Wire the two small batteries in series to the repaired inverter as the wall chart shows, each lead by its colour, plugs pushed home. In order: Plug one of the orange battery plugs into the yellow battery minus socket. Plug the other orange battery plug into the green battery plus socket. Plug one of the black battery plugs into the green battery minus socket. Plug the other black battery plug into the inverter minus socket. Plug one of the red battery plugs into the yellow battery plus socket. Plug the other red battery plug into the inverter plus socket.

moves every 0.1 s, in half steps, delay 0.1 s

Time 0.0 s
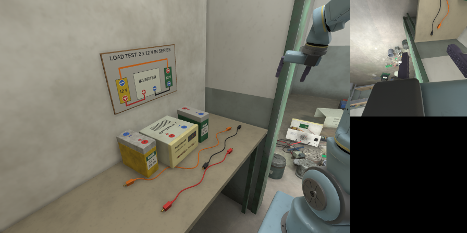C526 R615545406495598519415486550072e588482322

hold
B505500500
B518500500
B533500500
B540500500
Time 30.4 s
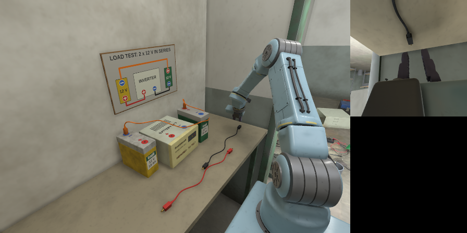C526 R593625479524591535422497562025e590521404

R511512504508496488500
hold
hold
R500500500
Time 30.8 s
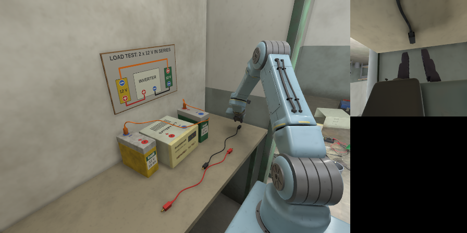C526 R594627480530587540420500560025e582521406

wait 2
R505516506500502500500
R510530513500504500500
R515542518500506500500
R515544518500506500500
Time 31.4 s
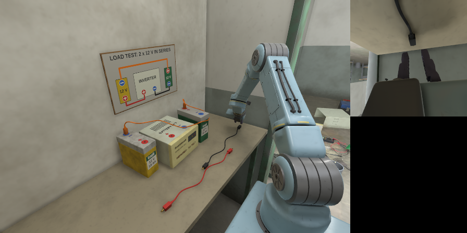C526 R595630481530587539421500561025e582524408

R512544517
R510536513
R507522506
R504512505
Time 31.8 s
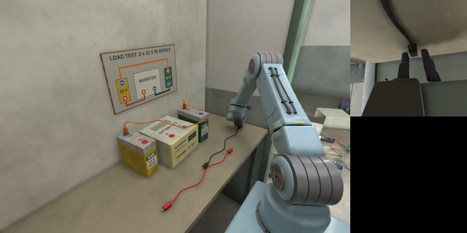C526 R598639485531587538423500563025e582532413

hold
hold
hold
R500500500500502500475
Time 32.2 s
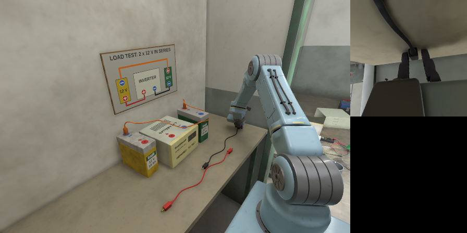C526 R599641485531587539423500563025e582534414

hold
hold
hold
hold
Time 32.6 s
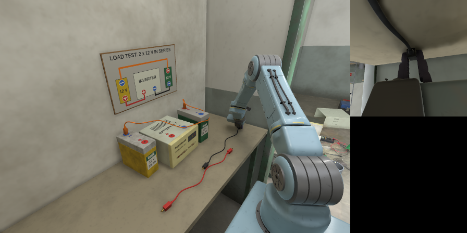C526 R599641485532587538423500564015e582534414

hold
R500492500501502502500
R497478499501506508500
R494462501502512514500
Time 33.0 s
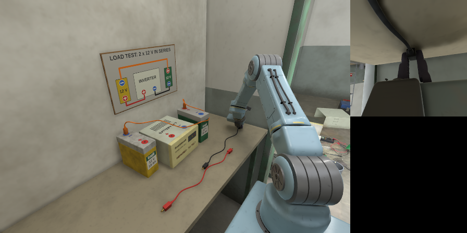C526 R598640485531587538424499565015e582533414

R492448501503518521500
R493436503503522525500
R496432502502524528500
R498430501502524530500
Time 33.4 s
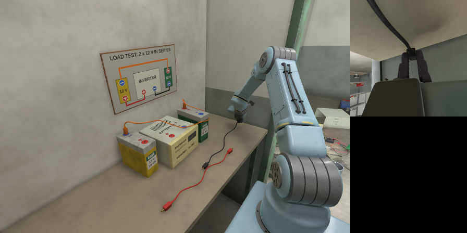C526 R597628486522591536435486575015e590527409

R498432501504522529500
R497432499504522529500
R497434497502524528500
R497436497502524528500
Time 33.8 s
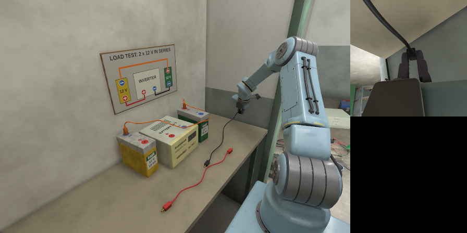C526 R596613485509593536453472584015e600521401

R493436494504522529500
R490438492504522529500
R484442490502524528500
R479448488502522528500
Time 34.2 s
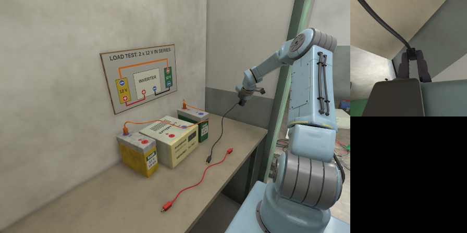C526 R595599484495592538475462589015e607516394

R473450484502522530500e520480467
R469454481504522529500e516480467
R462460480503522527500e507478468
R454464477502522528500e502476471
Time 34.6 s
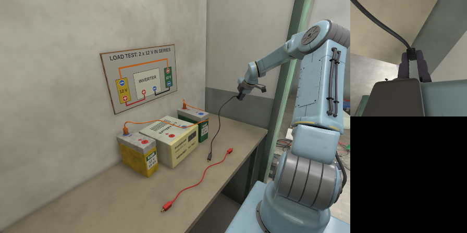C526 R589589480483589542499457590015e610511387

R452470476502522528500
R447476476502522530500
R442480474502522530500
R440486474502522528500
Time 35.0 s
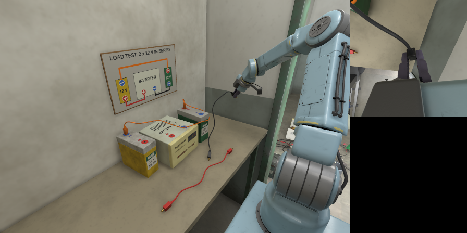C526 R578583475472583547524458588015e610506380

R436490476503522527500
R436494474504522529500
R433496473502522530500
R433500473502522530500
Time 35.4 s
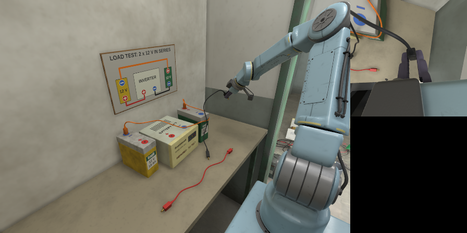C526 R564581469463575554546464581015e607502376

R429504475502522530500
R432504476502522528500
R433506478502522528500
R432510480502522530500
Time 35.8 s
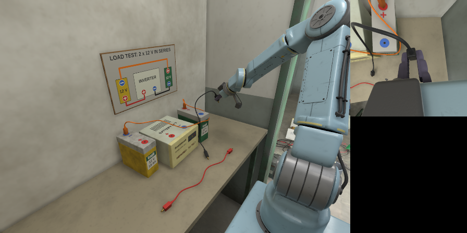C526 R549581464458566562566475571015e604500375

R435512483502522530500
R439514486502520528500
R444514488502520528500
R455512494502518523500
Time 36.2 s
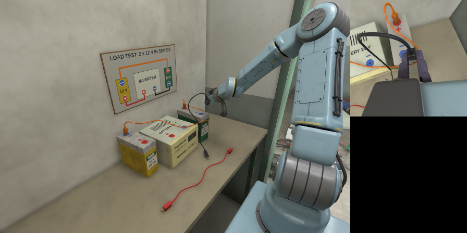C526 R535584460455556570580490559015e601501379

R468510497502514519500
R479506498501510513500
R491504500
hold
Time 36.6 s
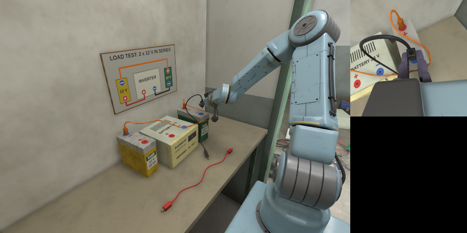C526 R529586460456549575586500551015e599505385

hold
hold
hold
R500512504501500502500
R499524507
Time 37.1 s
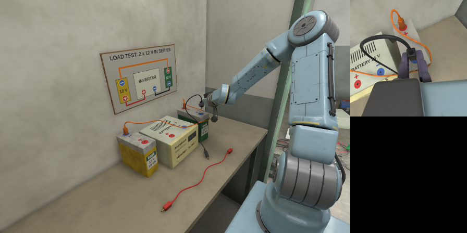C526 R529586460456550575586499551015e599505385

R497532508501500502500
R496532506501500502500
R497530503
R501528502e511526524
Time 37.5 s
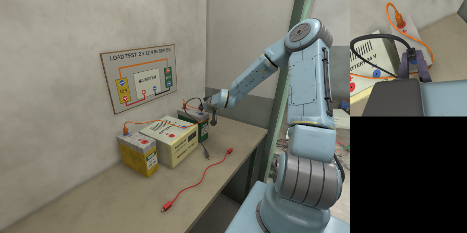C526 R529592461455548575586501551015e600510391

R500526500
R502528499
R500526500
R500528500
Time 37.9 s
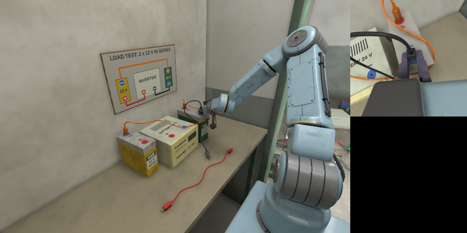C526 R529596461455547576586500551015e602515395

hold
hold
R500510500
R500500500
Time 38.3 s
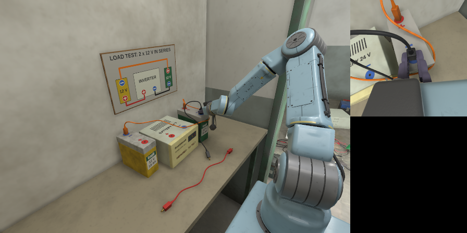C526 R529597461455546576586499551015e602516396

R500496500
hold
hold
R501496497500500500510
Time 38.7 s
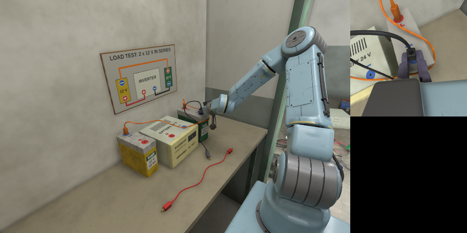C526 R529597462455549575586501551015e601515395

hold
hold
hold
R501500497
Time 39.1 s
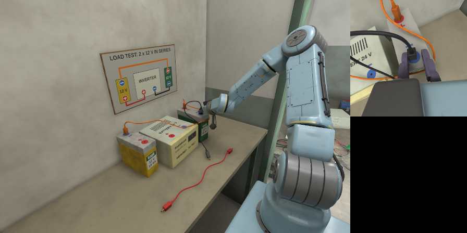C526 R529597461455549575586501551025e601514395

R506496489
R510490478498500501500
R515484469494498501500
R517484464485496500500
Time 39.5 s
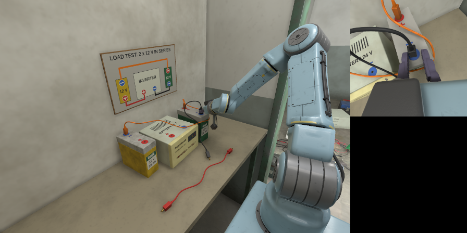C526 R530596459455549575586501551025e602513393

R516488462476496500500
R516494462471494498500
R513500461468494497500
R514506458466494498500
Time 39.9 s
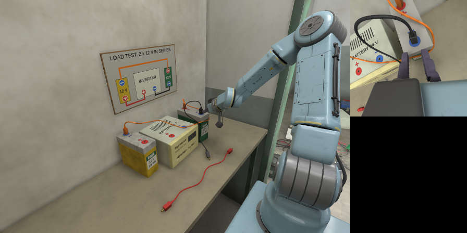C526 R533593451453560565584509553025e603505383

R511512456465494496500
R511518451464494494500
R507526447466496493500
R506534445468498493500
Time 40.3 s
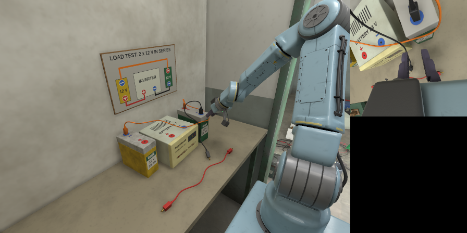C526 R536595441453576545583520552025e599499376

R502542442467498491500
R500552441468502488500
R496562443470504487500
R489570448472508486500
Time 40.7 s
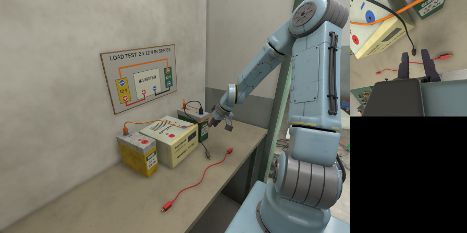C526 R537604429458587526584527547025e590496376

R486576456475512483500
R485568467482512484500
R486554480490510487500
R492534488494508492500
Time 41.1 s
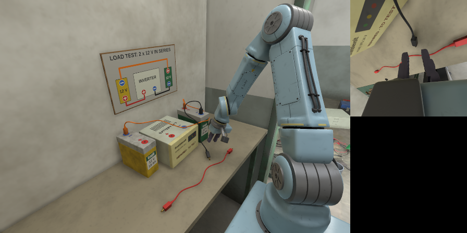C526 R534619419469594512590525536025e575500384

R496516495496504495500
R499506498
hold
hold
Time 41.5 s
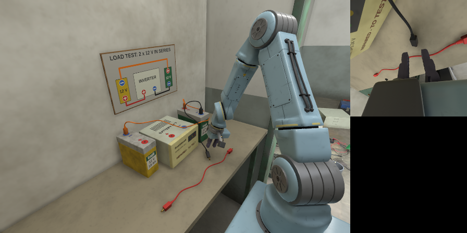C526 R533624418473596510592523531025e570502387

hold
R498502501497502493500
R495506504494504487500
R489508505492506482500
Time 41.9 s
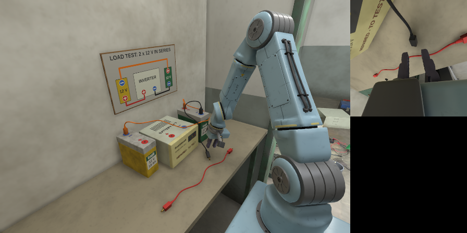C526 R532625418476597508593520530025e567501386

R492510506489510476500
R491512504488510473500
R492512506487510471500
R494516505487510471500
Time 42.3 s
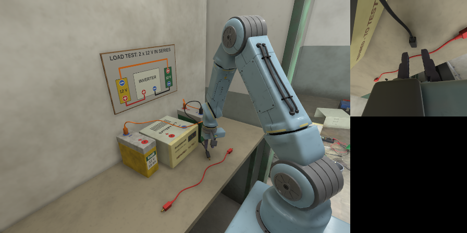C526 R531627419494600501597506523025e548503383

R495520502488510474500
R498528501491508480500
R502534499494504487500
R504536498497502493500
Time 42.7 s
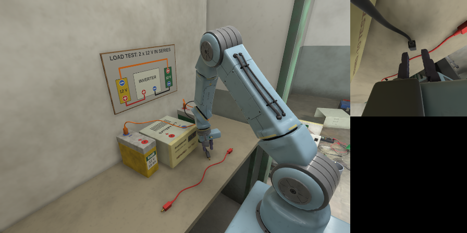C526 R530632419511599494598491517025e531509383

R504536498
R504528498
R502520499
hold
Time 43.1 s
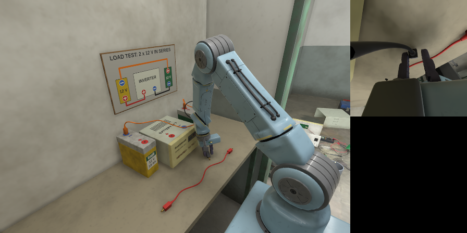C526 R530639419513599492598489516025e528515386

R500502500
hold
hold
R500500500500500500475
hold
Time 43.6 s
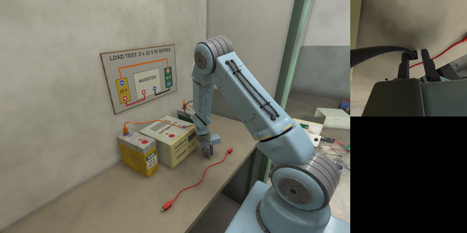C526 R531639419513599493598489516025e528516387

hold
hold
hold
hold
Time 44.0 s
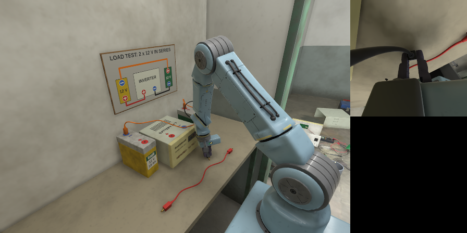C526 R531639419513599493598489516015e528516387

hold
R500484500505498502500
R501462497511498506500
R502436495519496509500
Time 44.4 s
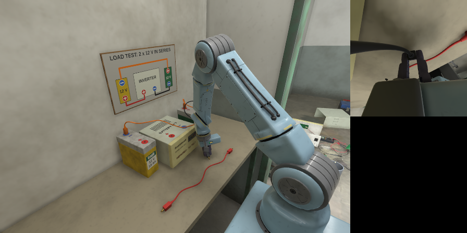C526 R530637419512599495598489517015e528514386

R501418497524494509500
R498406496526492510500
R494400496529492511500
R489400500532492512500
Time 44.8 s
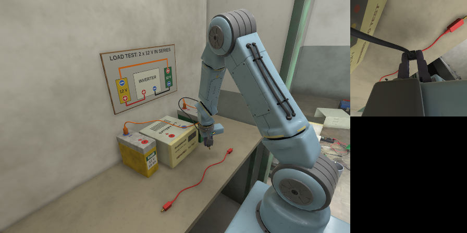C526 R530619418504599514598493520015e535501372

R481406506532492512500
R473416512532492512500
R466426517532492512500
R455440527533492514500
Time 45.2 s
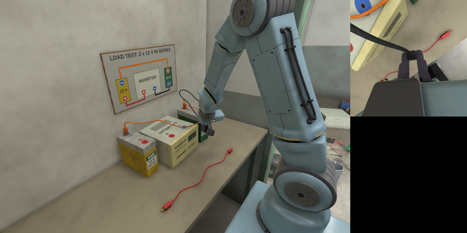C526 R526599420494593537597497525015e544489354

R449456534533494514500
R444472541532494512500
R443488543532492512500
R444504547532492512500
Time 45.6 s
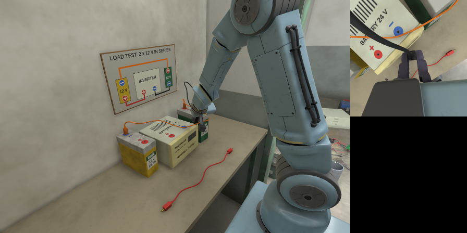C526 R515591427483581557596500529015e542488347

R450516549529492511500
R459522540524494509500
R473522532519496507500
R486514517512498503500
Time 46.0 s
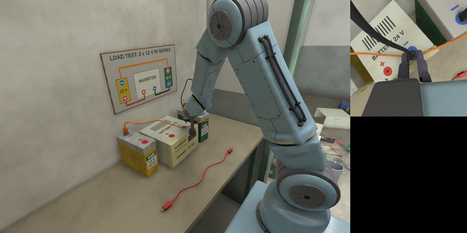C526 R505594437474566570594500534015e532494353

R497506508e482510504
R501502502e493504499
R500500500501500502500e497502499
R500500500e500502500
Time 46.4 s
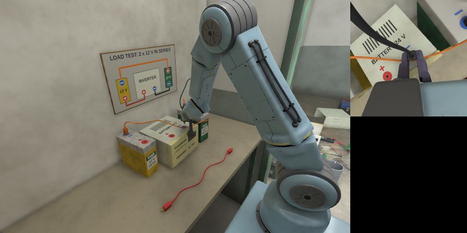C526 R504595438473563573594500535015e527496355

hold
hold
R499506503497500499500
R498516505495500498500
R497524508
